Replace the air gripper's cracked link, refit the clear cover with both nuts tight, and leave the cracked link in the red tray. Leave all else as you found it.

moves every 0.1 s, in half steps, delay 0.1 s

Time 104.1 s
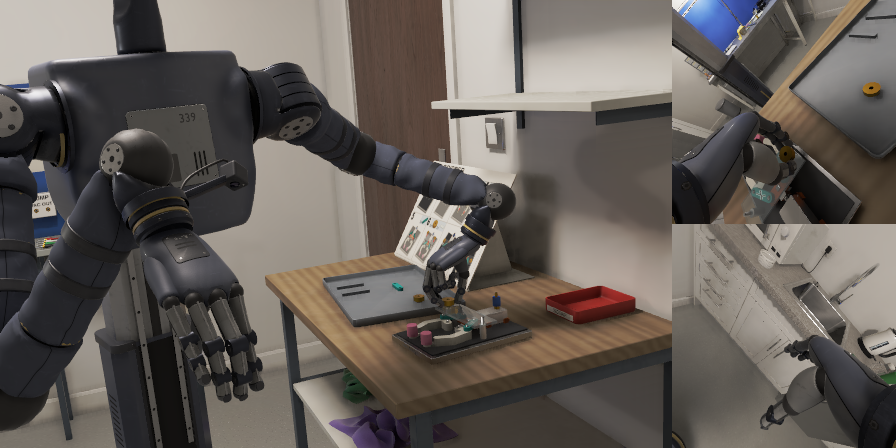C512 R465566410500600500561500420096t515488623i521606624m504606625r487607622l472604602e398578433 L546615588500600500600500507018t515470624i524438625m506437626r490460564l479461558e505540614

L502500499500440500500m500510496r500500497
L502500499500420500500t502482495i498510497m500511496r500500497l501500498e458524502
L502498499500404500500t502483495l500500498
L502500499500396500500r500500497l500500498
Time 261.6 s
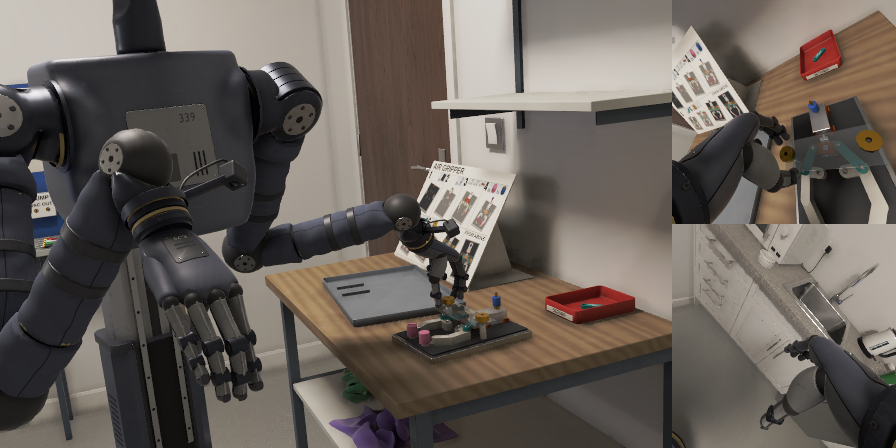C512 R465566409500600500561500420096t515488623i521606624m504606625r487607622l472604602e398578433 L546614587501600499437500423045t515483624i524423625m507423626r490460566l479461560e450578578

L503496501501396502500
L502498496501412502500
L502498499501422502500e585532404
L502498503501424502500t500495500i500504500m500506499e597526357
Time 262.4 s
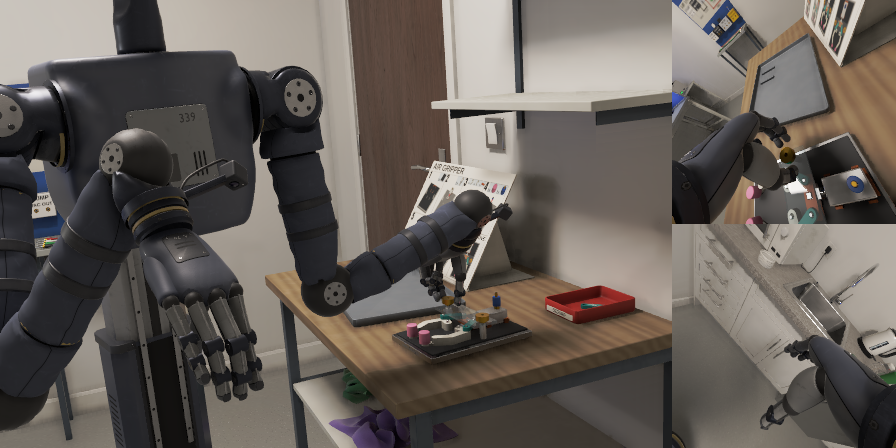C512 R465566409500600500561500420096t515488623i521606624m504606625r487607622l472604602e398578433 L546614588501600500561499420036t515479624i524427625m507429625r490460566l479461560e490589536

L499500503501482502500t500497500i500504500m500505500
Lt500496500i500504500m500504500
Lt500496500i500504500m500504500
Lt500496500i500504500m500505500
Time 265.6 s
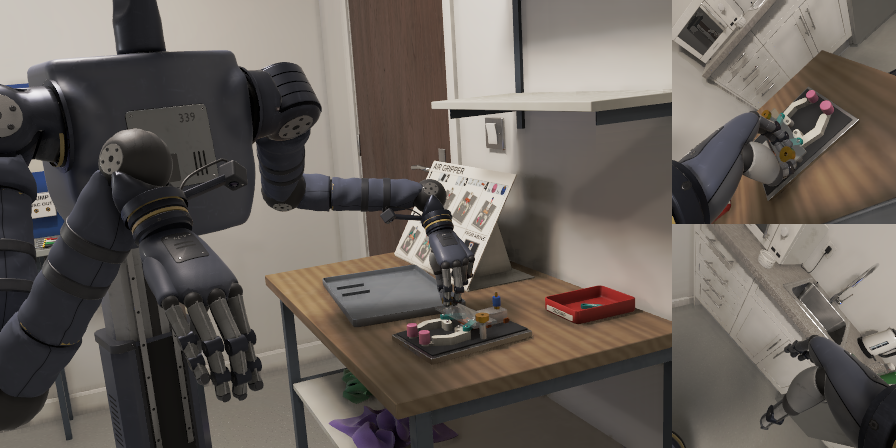C512 R465566410500600500561500420096t515488623i521606624m504606625r487607622l472604602e398578433 L546614588501600500486500599017t516470624i524439625m506438625r490457556l478459551e469555610

L502500499503610501500
L502500499503610501500
L503500498501610502500
L503500498501610502500
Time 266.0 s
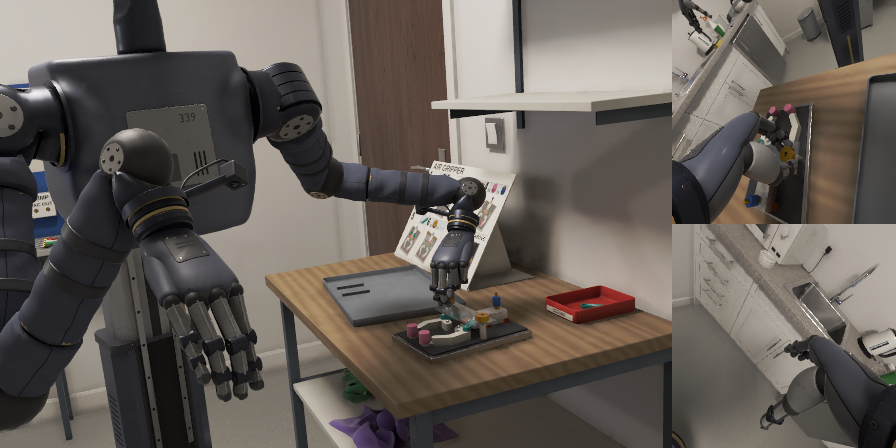C512 R465566410500600500561500420096t515488623i521606624m504606625r487607622l472604602e398578433 L546614588501600500563499578017t516470624i524438625m506438625r490457556l478459551e489549614

L502500499503604501500t497483494i499506498
L502500499502590499500
L502500499500572500500
L502500499501556502500
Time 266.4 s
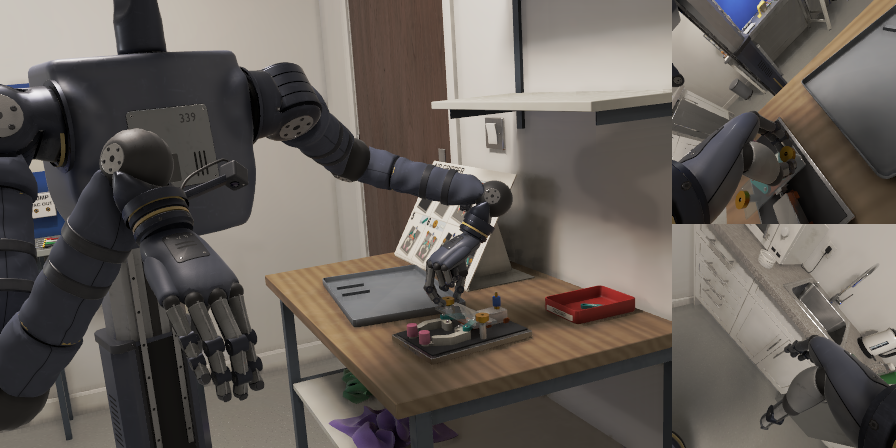C512 R465566410500600500561500420096t515488623i521606624m504606625r487607622l472604602e398578433 L546614588501600500599499514017t516470624i524438625m506438625r490457556l478459551e503541614

L501500497502540499500t498490497i499504499m500505498
L501500497502526499500t500498500i500501500m500501500
Lt500501500i500499500m500499500
L501498497502494499500t500502500i500497500m500498500
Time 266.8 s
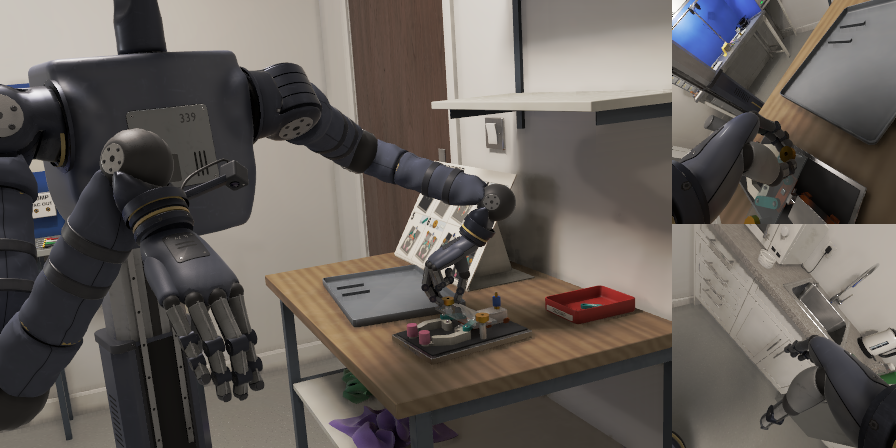C512 R465566410500600500561500420096t515488623i521606624m504606625r487607622l472604602e398578433 L546614588500600500598500483018t517471624i524438625m506437625r490457556l478459551e507538614

L502498499502474499500t499503500i500496500m500497500
L502498499500452500500t499506500i500494500m500493500r500501501l500501501
L501498502500432500500t499510500i499488500m500488500r500501502l501502503
L498498501500410500500i499490500r500502506l501502505
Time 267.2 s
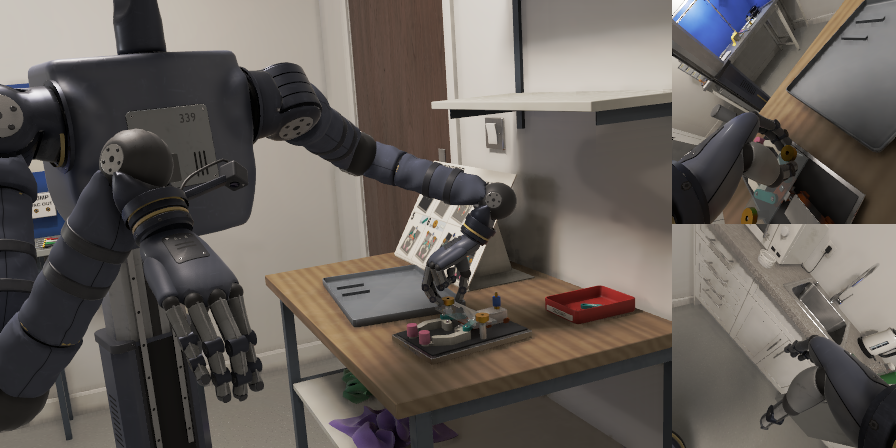C512 R465566409500600500561500420096t515488623i521606624m504606625r487607622l472604602e398578433 L547614587500600500600500501026t516474624i524433625m506433625r490457556l478459551e505540613

L498500501499396498500i500494500r500501504
L500500500499390498500i500499500r500501507
L498500501500390500500r500501505l500500502e421534498
L500500500500390500500r500501503
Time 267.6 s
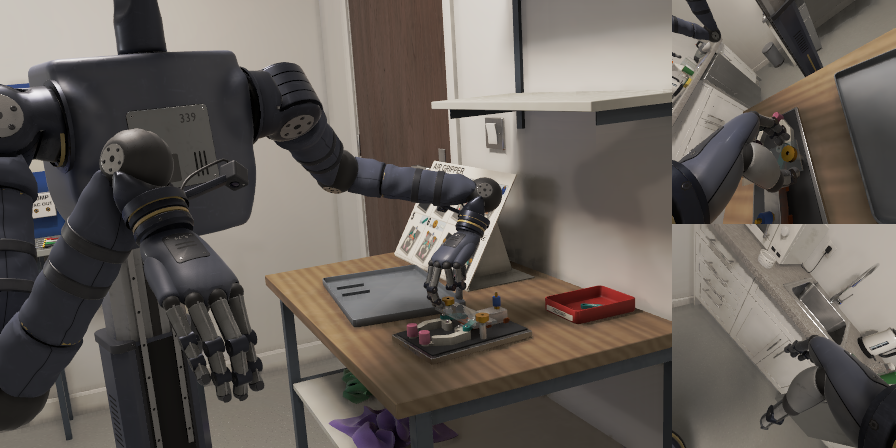C512 R465566410500600500561500420096t515488623i521606624m504606625r487607622l472604602e398578433 L547614587500600500573500568044t516482624i524423625m506424625r490459562l479461556e493549613

L500500500500390500500t499501500r500500501l500500502
L500498500499390498500r500500501
L498498501501392497500l500500502
L497500499502392499500
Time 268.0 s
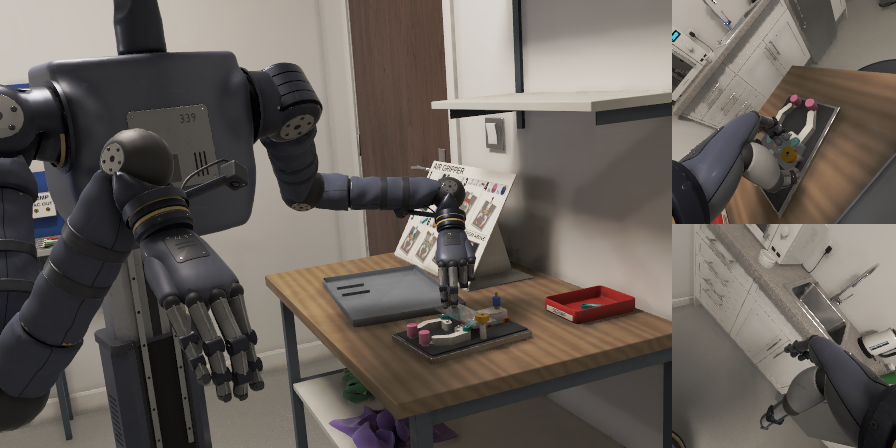C512 R465566410500600500561500420096t515488623i521606624m504606625r487607622l472604602e398578433 L547614588500600500489500599045t515483624i524423625m506423625r490460566l478461558e468558608

L499500498500390500500
L501500497499390498500
L502500499501392497500e424542423
L502498499502398499500
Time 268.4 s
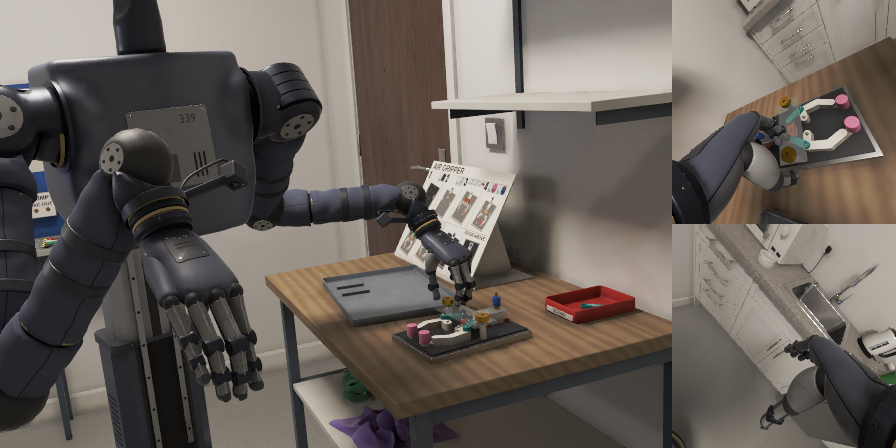C512 R465566410500600500561500420096t515488623i521606624m504606625r487607622l472604602e398578433 L546614588499600500426500567045t515483624i524423625m506423625r490460566l478461559e453563600

L501498497502402499500e459528439
L501500497502404499500e471516457
L501500497502402499500e489522459
L502500499502398499500e511532459
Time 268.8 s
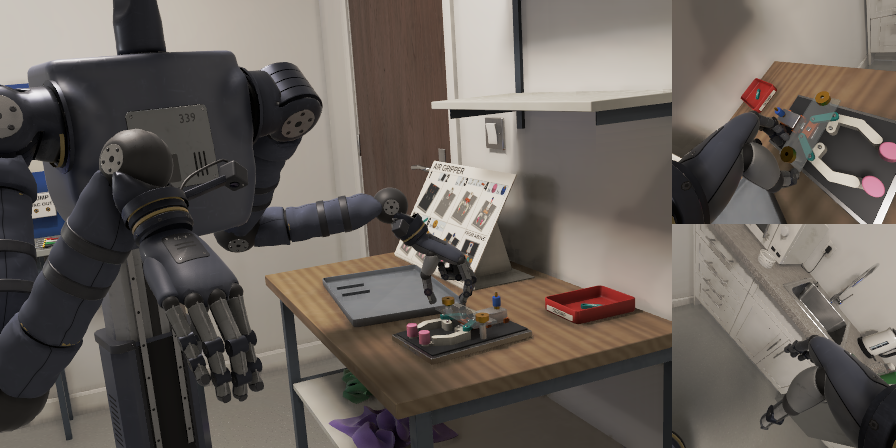C512 R465566409500600500561500420096t515488623i521606624m504606625r487607622l472604602e398578433 L546614588500600499401500490045t515483624i524423625m506423625r490460566l478461559e442571584

L503498498503394501500e536534471
L503498498501390502500e560532489
L504498499502388499500e582534493
L502498503503388501500e594550461
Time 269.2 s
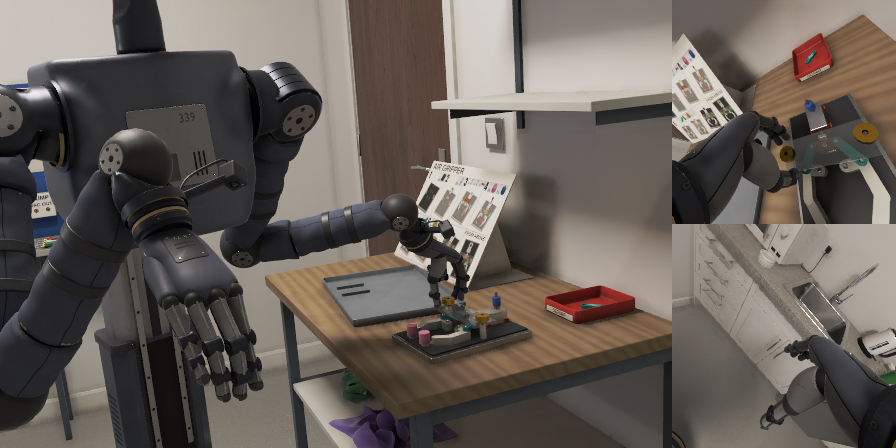C512 R465566409500600500561500420096t515488623i521606624m504606625r487607622l472604602e398578433 L546614587500600499439499421045t515483624i524423625m506423625r490460566l478461559e453578580

L501496502501392502500
L502498499501404502500
L503498498502420503500e586532420
L503496501501428502500t500499500m500501500e585528387
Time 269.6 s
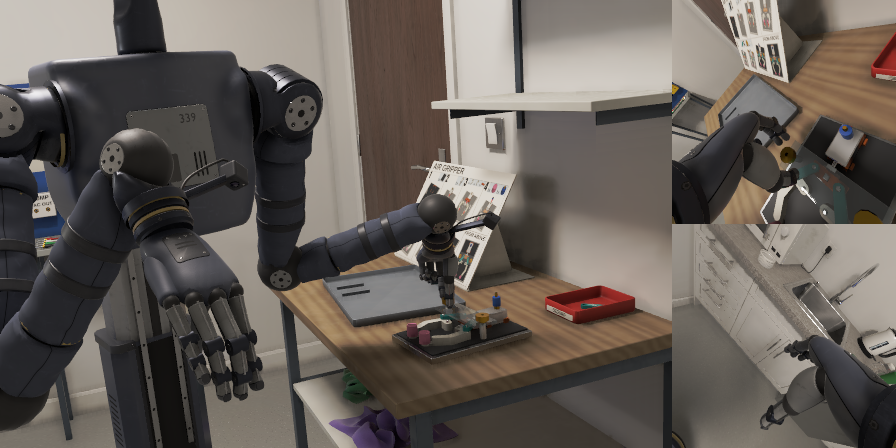C512 R465566410500600500561500420096t515488623i521606624m504606625r487607622l472604602e398578433 L546614588502600499502499400045t515483624i524423625m506423625r490460566l478461559e468586567

L501498502501428502500t500495500i500504500m500505500e595518354
L499502498499426503500e606498353
L499502496499434503500t500496500i500504500m500505500e598484391
L501500497501450502500t500496500i500504500m500505500e575480432
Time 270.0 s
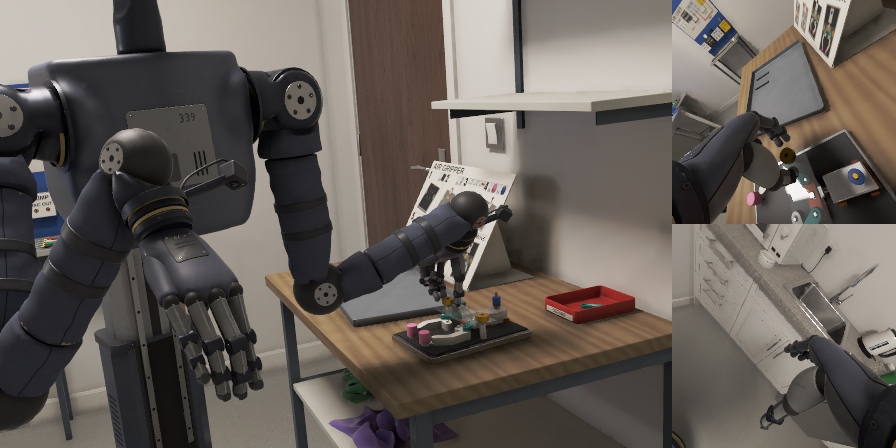C512 R465566410500600500561500420096t515488623i521606624m504606625r487607622l472604602e398578433 L546614588502600499554499416038t515480624i524426625m506427625r490460566l478461559e487590540

L501500502501468502500i500504500m500505500
Lt500496500i500504500m500505500
Lt500496500i500504500m500505500
Lt500496500i500504500m500505500
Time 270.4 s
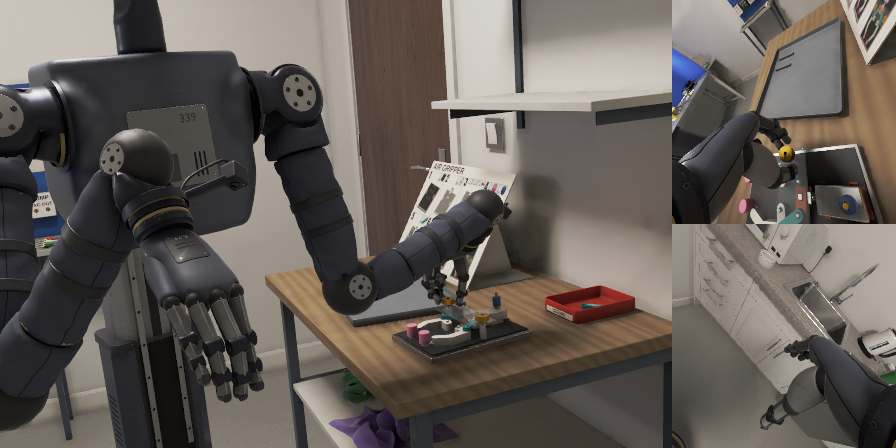C512 R465566410500600500561500420096t515488623i521606624m504606625r487607622l472604602e398578433 L547615588501600500574499432029t515476624i524431625m506433625r490460566l478461559e497587531

Lt500496500i500504500m500505500
Lt500496500i500504500m500500499
L500500500500502500500t500496500i500504500m500500499e502498492
L500500500500512500500t500501500i500505500e494498485
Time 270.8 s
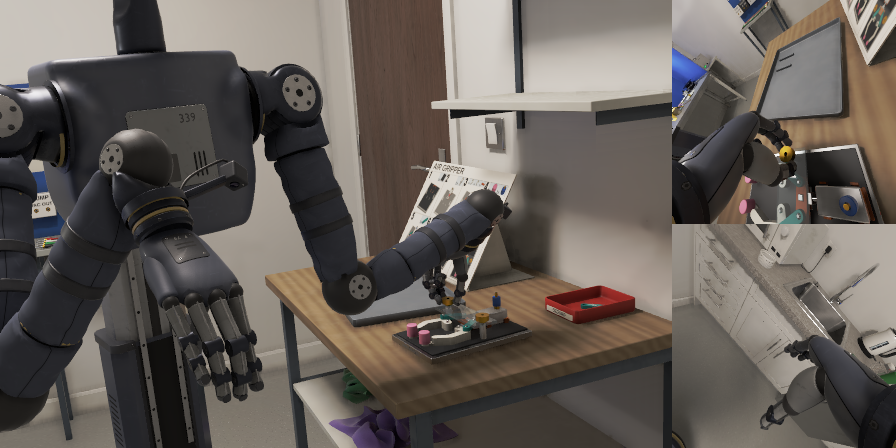C512 R465566410500600500561500420096t515488623i521606624m504606625r487607622l472604602e398578433 L546614588501600500573499432021t515472625i524436625m506436625r490460566l478461559e497587530

L500500500501526502500t501494498i500502499m500505499r500500499
L500500500501546502500t501487496i499504498m500508498r500500497l501500498
L500500500502564499500t501486496i499504498e420520539
L501498502501584497500i499505499r500500497l501499497e386522596
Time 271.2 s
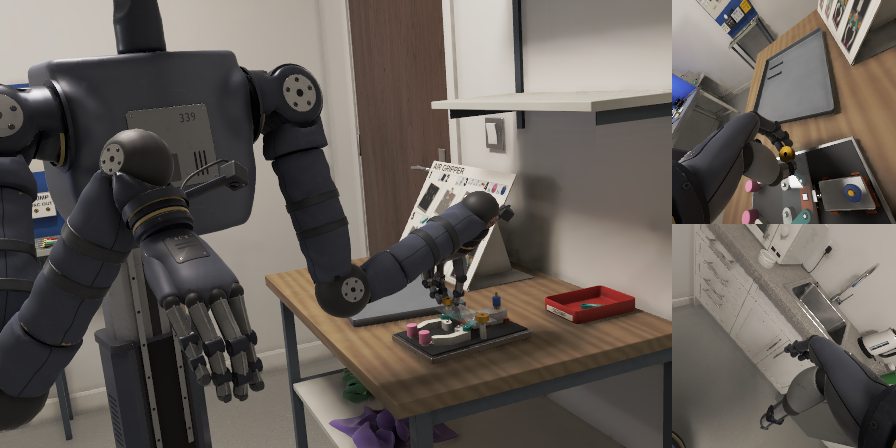C512 R465566409500600500561500420096t515488623i521606624m504606625r487607622l472604602e398578433 L546615587500600500554500416018t516470624i524437625m506437625r490460564l479461558e487589533

L501498502500598500500t500486496i499506498m500508497r500500497e369508646
L501498502500602500500t501484495i499506498m499509496r500500497l501500498e373480673
L503498501500602500500t501482495i499507498m499510496r500500497l500500498e387452673
L500498500500604500500i499506498r500500497l500500498e399430655
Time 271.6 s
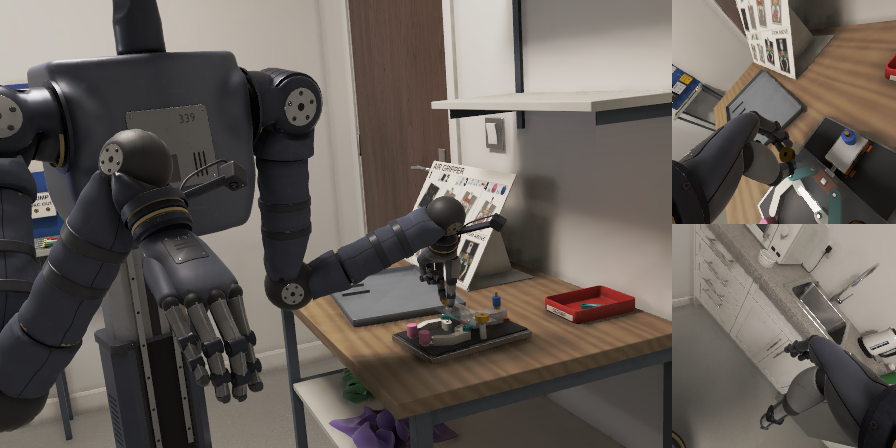C512 R465566409500600500561500420096t515488623i521606624m504606625r487607622l472604602e398578433 L546615588500600501495501400017t516470624i524439625m506437625r490460561l479460556e467589557

L500500500497606499500m500508497l500500498
L500500500497608499500t500482494r500499497l500499498e425406618
L500498500499610498500
L502500499499612498500e470376619
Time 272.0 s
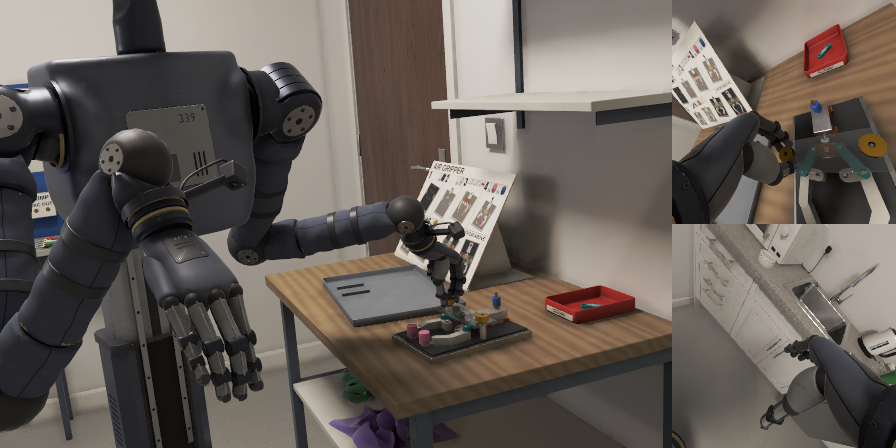C512 R465566409500600500561500420096t515488623i521606624m504606625r487607622l472604602e398578433 L546615587500600501426500433017t517470624i524438625m505438625r491460558l479460553e449572587

L502500499499610498500t499484495m501509496r499499499l500499499
L500500500497598499500e528374602
L501500502498580501500e527430554
L503500501500570500500t499484495r500498499l500500499e521478520
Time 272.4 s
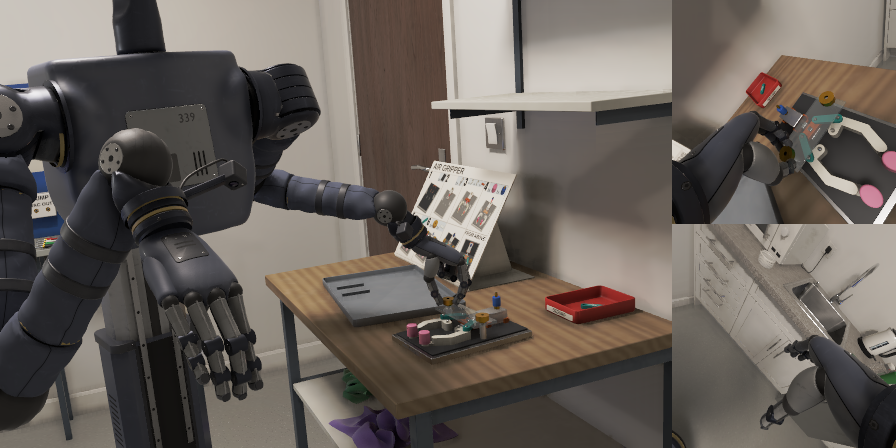C512 R465566410500600500561500420096t515488623i521606624m504606625r487607622l472604602e398578433 L546615588500600501400500506017t516469624i524438625m506437625r490459557l478458552e448545611

L502500499499568498500e522494512
L503500501499572498500e535498513
L503500501500576500500e538518503
L503500501500586500500e544550487
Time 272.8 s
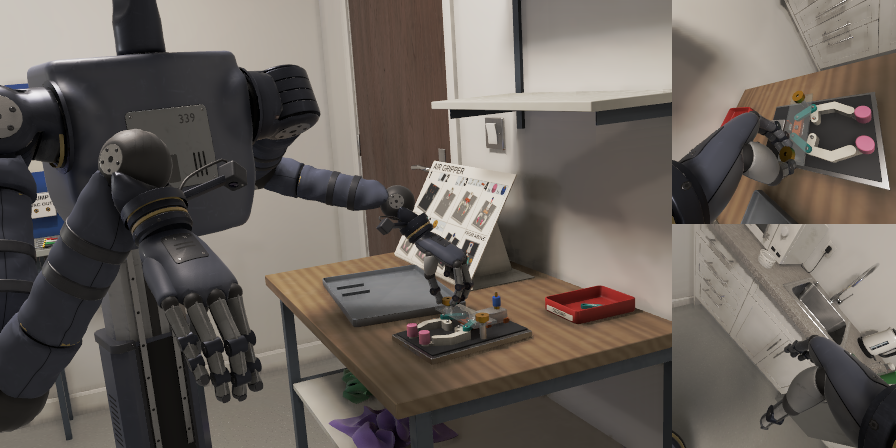C512 R465566410500600500561500420096t515488623i521606624m504606625r487607622l472604602e398578433 L546615588500600501421500561017t515470624i524438625m507437625r490457556l478458551e455543615

L503500501500600500500e563572475
L504500499500608500500e583570473
L503500498500610500500e598534492
L503500498501610502500
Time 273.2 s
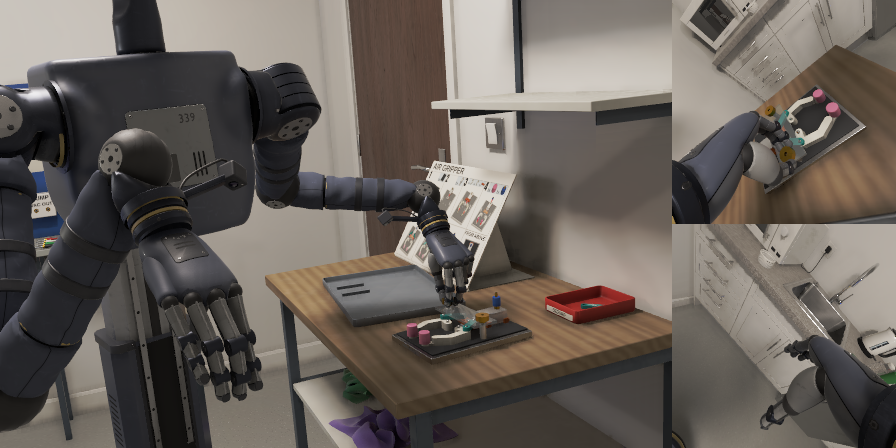C512 R465566410500600500561500420096t515488623i521606624m504606625r487607622l472604602e398578433 L546615588501600500483500599017t516470624i524439625m507438625r490457556l478458551e471555611

L503500498501612502500
L502500499503612501500
L502500499503610501500
L502500499501610502500
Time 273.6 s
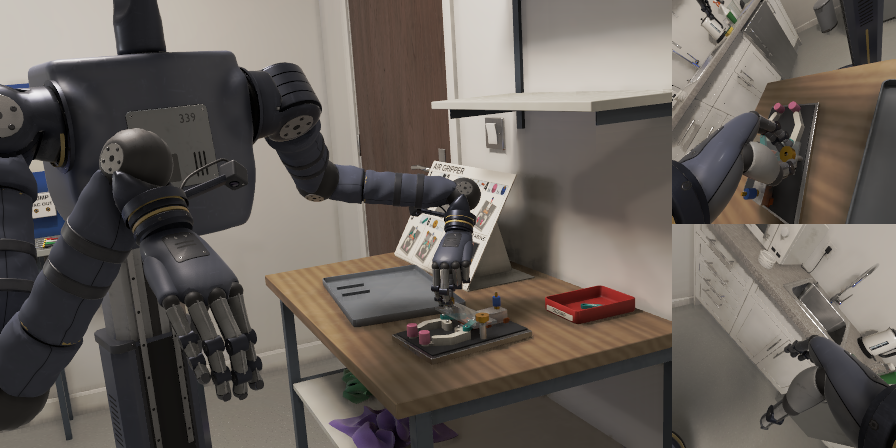C512 R465566410500600500561500420096t515488623i521606624m504606625r487607622l472604602e398578433 L546615588501600500561499579017t516470624i524438625m507438625r490457556l478458551e491548614

L502500499501610502500t498483494m499508497
L502500499503604501500
L501498497503590501500
L501498497503570501500
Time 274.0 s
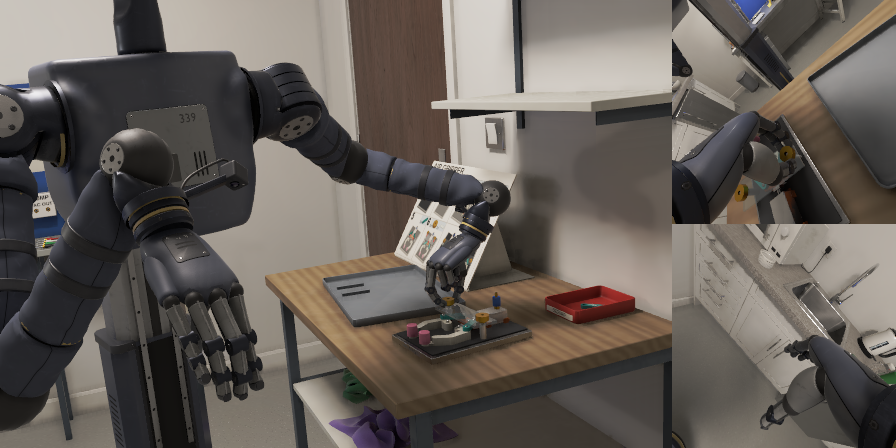C512 R465566410500600500561500420096t515488623i521606624m504606625r487607622l472604602e398578433 L546615588501600500599499514017t516469624i524438625m506438625r490457556l478458551e504541614

L501500497500552500500
L501500497500538500500t498492498i499504499m500504499
L501498497502524499500t500501500i500501500m500501500
L501498497502508499500t500502500i500499500m500499500
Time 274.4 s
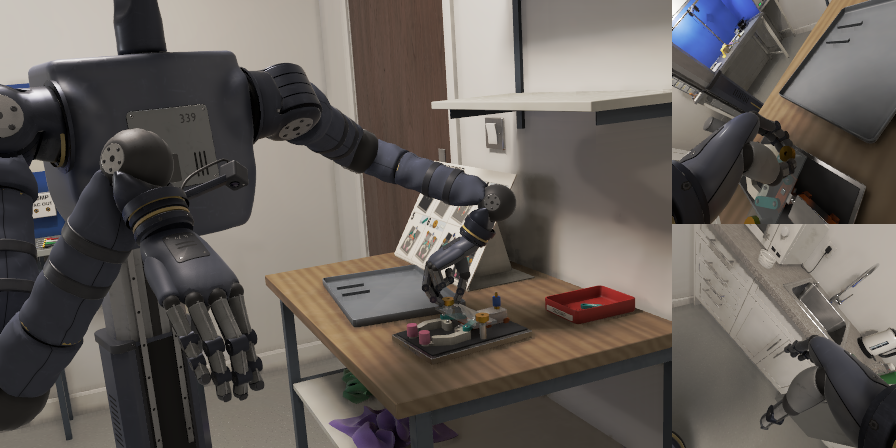C512 R465566410500600500561500420096t515488623i521606624m504606625r487607622l472604602e398578433 L546614588500600499598500478017t517470624i524438625m506437625r490457556l478458551e508537614

L501498497502490499500t500503500i500497500m500497500
L502498499502468499500t500503500i500496500m500496500
L500498500500444500500t499507500i500492500m500491500r500501502l500501501
L498498501500422500500t499510500i499488500m500489500r500504504l501503503
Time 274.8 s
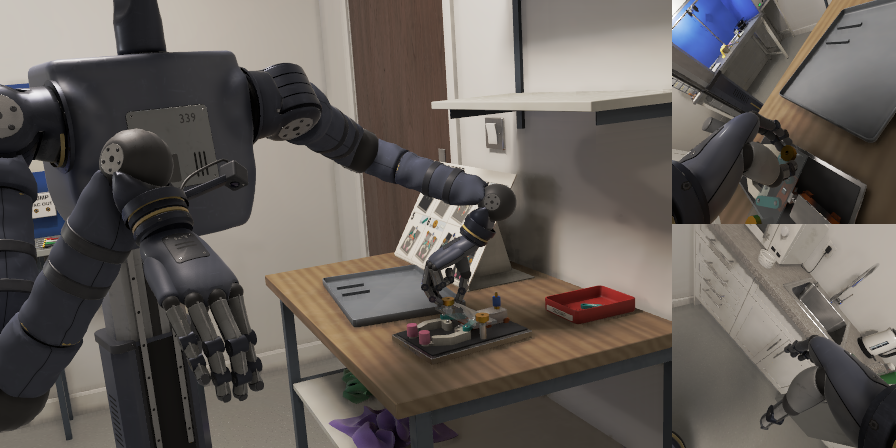C512 R465566409500600500561500420096t515488623i521606624m504606625r487607622l472604602e398578433 L547614587500600500599500487024t517473624i525434625m506434626r490457556l478458551e507538614

L498500501500404500500i499491500r500501505l501502505e451532502
L498500501500392500500t499505500m501496500r500501503
L500500500499390498500r500499505l500500502
L500500500499390498500l500500502
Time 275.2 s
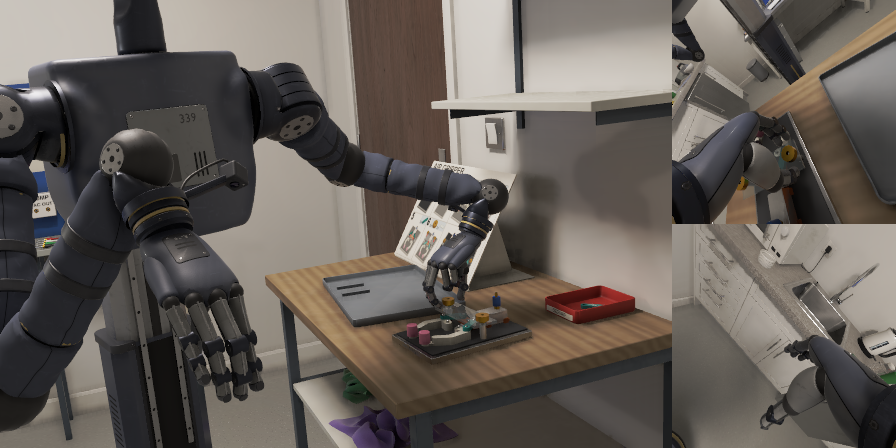C512 R465566410500600500561500420096t515488623i521606624m504606625r487607622l472604602e398578433 L546614587500600500585500553044t515482624i524423625m506424626r490459561l479461555e497546614

L500500500500390500500
L498500501500390500500r500500502l501500502
L498500501500390500500
L500498500499390498500r500501501l500500502
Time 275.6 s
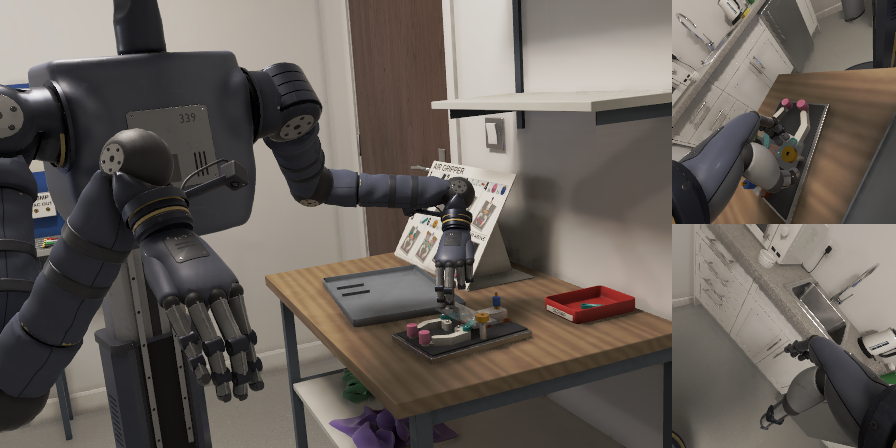C512 R465566410500600500561500420096t515488623i521606624m504606625r487607622l472604602e398578433 L546614588500600500508500600045t515483624i524423625m507424626r490459565l479461558e473556610

L499498498501390497500r500501501
L499500498502388499500
L499500498500388500500
L502498499501394497500e427540424
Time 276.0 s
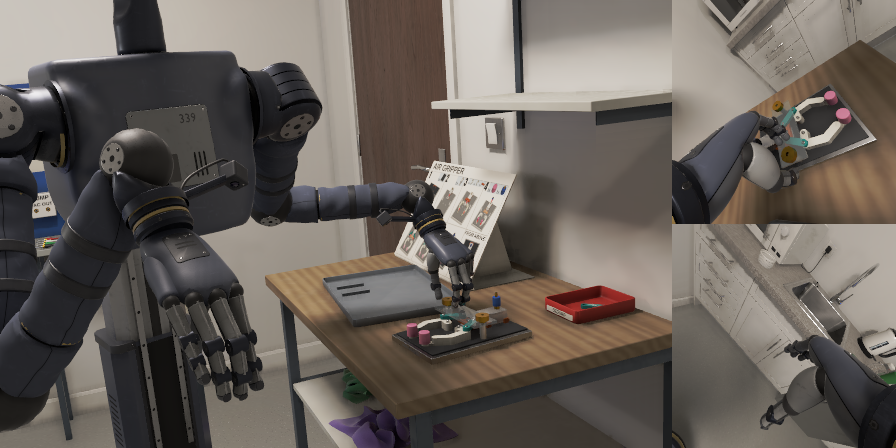C512 R465566410500600500561500420096t515488623i521606624m504606625r487607622l472604602e398578433 L546614588500600500439500579045t515483624i524423625m507424626r490460566l478461559e456561603

L502498499501400497500e444540424
L501500497502402499500e459526443
L501500497500404500500e475520456
L501500497502404499500e494524458
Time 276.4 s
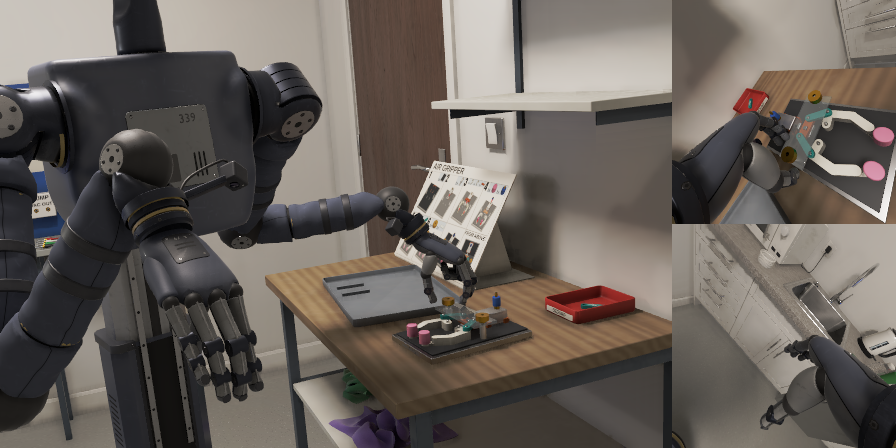C512 R465566409500600500561500420096t515488623i521606624m504606625r487607622l472604602e398578433 L546614588500600499401500514045t515483624i524423625m507424626r490460566l478461559e444568589

L501500497503398501500e514532459
L502500499501392502500e539536471
L503500501500390500500e563534489
L504498499503390501500e583538490
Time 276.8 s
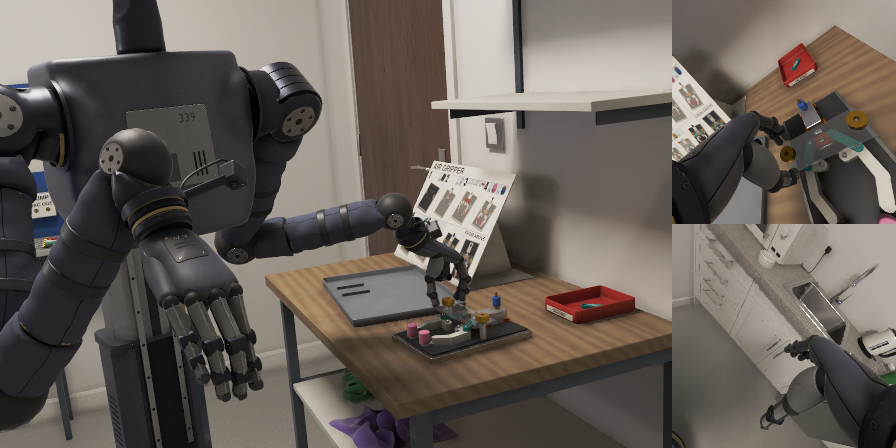C512 R465566409500600500561500420096t515488623i521606624m504606625r487607622l472604602e398578433 L546614587500600498425499434045t515483624i524423625m507424626r490460566l478461559e449576580

L504498502503388501500e598550456
L503498501501390502500
L502496499502402503500
L502496499502418503500e589534411
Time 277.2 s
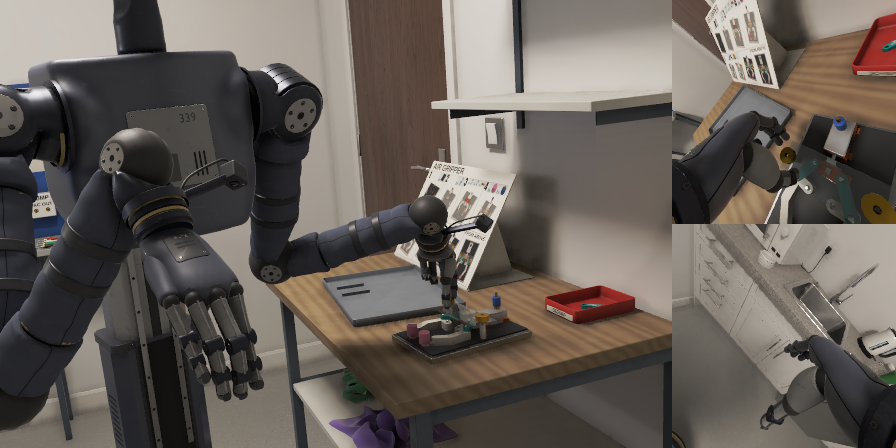C512 R465566410500600500561500420096t515488623i521606624m504606625r487607622l472604602e398578433 L546614588502600499497499400045t515483624i524423625m507424626r490460566l478461559e469586567

L501496502501426502500t500498500i500502500m500503499e589528370
L500500500501424502500t500495500i500504500m500506499e602514344
L501502497499420503500i500504500m500505500e615492355
L501502497499432503500t500496500i500504500m500504500e602478397
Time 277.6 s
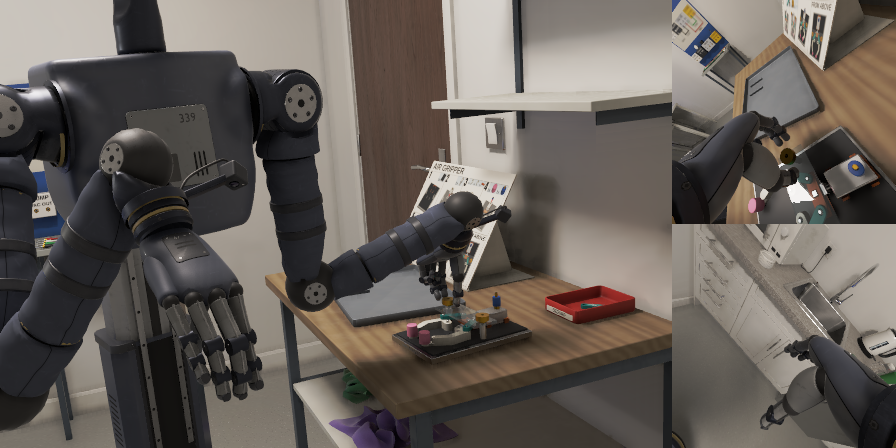C512 R465566410500600500561500420096t515488623i521606624m504606625r487607622l472604602e398578433 L546614588502600500546499411041t515481624i524425625m507426625r490460566l478461559e483590545

L499502498501452502500t500497500i500504500m500504500e572476439
L498500501501474502500t500497500i500504500m500505500
L500498500501490502500t500497500i500504500m500504500
L500498500t500497500i500504500m500504500
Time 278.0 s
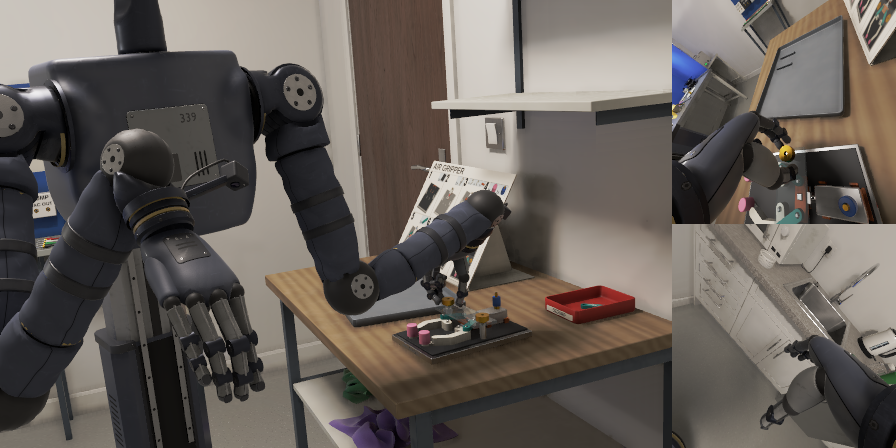C512 R466566409500600500561500420096t515488623i521606624m504606625r487607622l472604602e398578433 L546615587501600500575499434031t515477624i524430625m507432625r490460566l478461559e498586530

Lt500496500i500504500m500504500
Lt500496500i500504500m500504500
Lt500496500i500504500m500505500
L501498502500502500500t500496500i500504500m500499500
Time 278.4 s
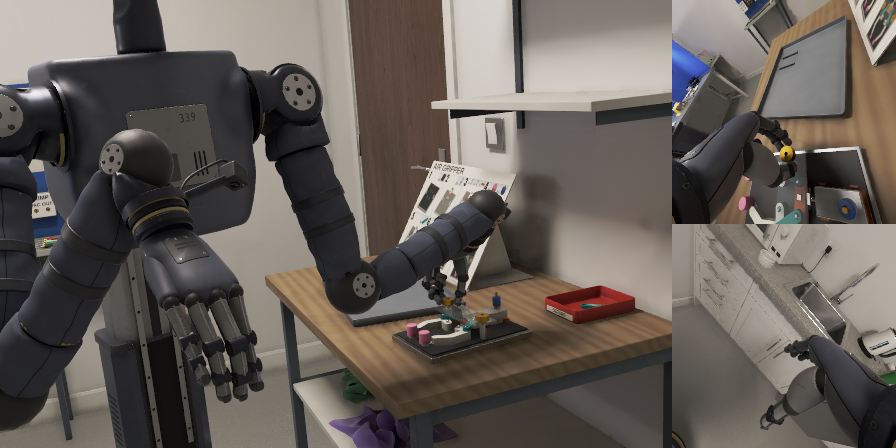C512 R465566409500600500561500420096t515488623i521606624m504606625r487607622l472604602e398578433 L546615587500600500576500435022t515473624i524435625m507436625r490460566l478461559e499586530

L500500500500514500500t500501500i500505500e495500486
L502500499500528500500t500496499i500501500m500503499
L500500500500548500500t501490498i499503499m499508498r500500498l501500499
L500500500500568500500t501485496i499507497m499509497r500500497l501499497e420520532
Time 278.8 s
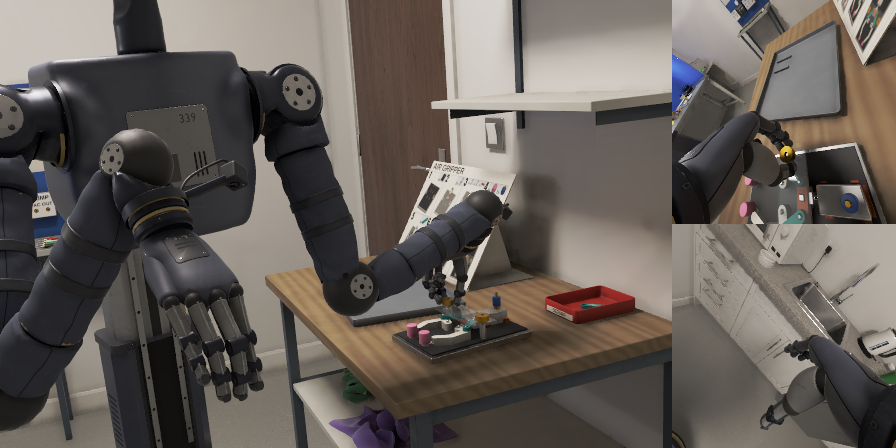C512 R465566410500600500561500420096t515488623i521606624m504606625r487607622l472604602e398578433 L546614587500600500569500428021t515472624i524437626m507436625r490460566l478461559e497586528

L501500502502586499500t501488496r500500497e384524586
L501500502502598499500t500488497r500500497l501500497e364512638
L501498502500602500500t500487496r500500497l500500498e368486666
L503498501500600500500t500485496m500508497r500500497l500500498e386456678
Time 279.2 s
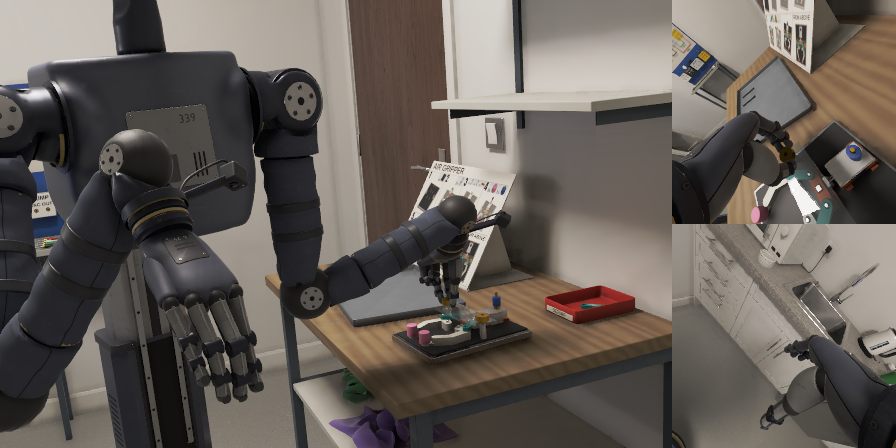C512 R465566409500600500561500420096t515488623i521606624m504606625r487607622l472604602e398578433 L546615588500600501515501401017t516471624i524439625m505438625r490460563l479460556e474590545

L502500499498600501500t500483495i498506499m500509497r500500497l500500498e399434665
L500500500498606501500t500482494i498506498m500509496r500500497l500499498
L500500500497610499500l500499498e419410620
L500500500499612498500t500483495r500499498l500499498
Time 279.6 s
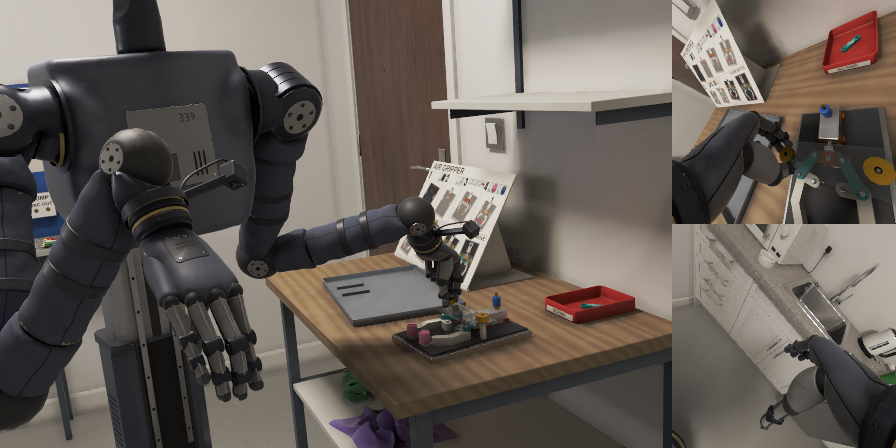C512 R465566410500600500561500420096t515488623i521606624m504606625r487607622l472604602e398578433 L546615587499600501434500425017t516470624i523438625m505438625r490460559l479460553e449573585

L500500500499612498500e465380620
L503500501497610499500
L503500501497598499500t499484495i499508498m501510496r499499499l500499499e529366611
L501500502499580498500e529420560
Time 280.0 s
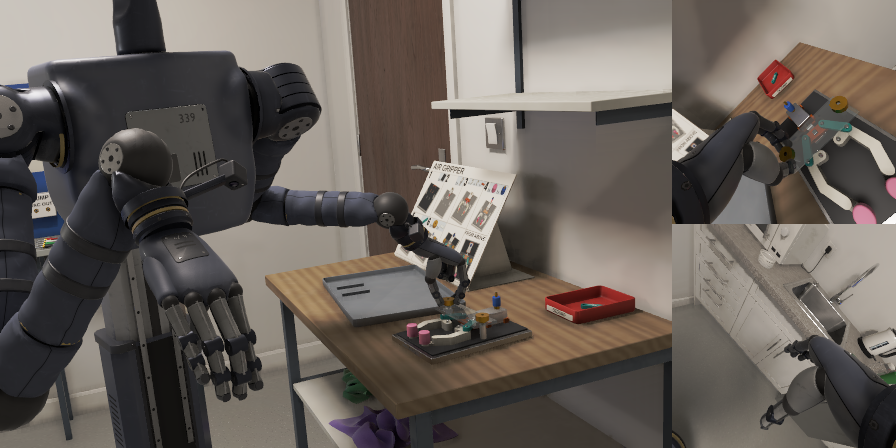C512 R465566410500600500561500420096t515488623i521606624m504606625r487607622l472604602e398578433 L546615587499600501400499498017t516470624i523438625m505438625r491459557l478459551e448546611

L501500502499568498500e519474521
L501500502500566500500i499507498r500498499e522494512
L503500501500570500500e533496514
L503500501500574500500t499484495i499506498e537516504
